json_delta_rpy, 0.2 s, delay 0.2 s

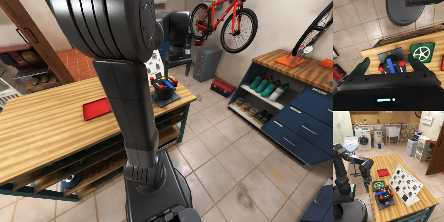R 387 -274 269, 0 0 -100, 0 100 0, 110. Base. Camera -96 -29 586, 63 -24 -74, -36 -93 0

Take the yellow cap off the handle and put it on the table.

{"arm": {"position": {"x": 40.8, "y": 4.0, "z": -6.8}, "rotation": {"roll": 0.0, "pitch": 0.1, "yaw": 6.6}, "grip": 0.64}}
